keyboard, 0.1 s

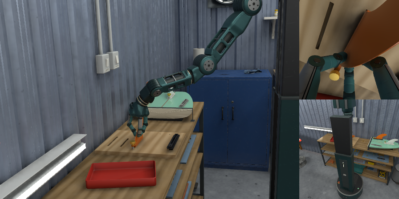R -76 514 1515, -8 100 2, 95 8 -31, 1, tips 0 -12 152, 7 4 151, -5 3 151. Base. Camera 587, -1 22 97, 100 4 0

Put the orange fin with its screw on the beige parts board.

> d1 x1
